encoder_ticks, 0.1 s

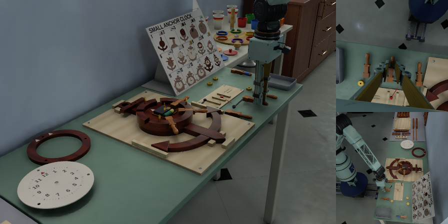R joints 29 40 108 0 31 -28, 680 -357 30, 0 -1 -100, 0 100 -1, 23. Torso joints 38. Base. Camera 175 898 657, 53 -71 -46, -80 -60 -1
2374,2505,3277,2045,2406,1727,23,38,0,0,2048

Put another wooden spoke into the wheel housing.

2357,2487,3251,2046,2455,1692,0,38,0,0,2048
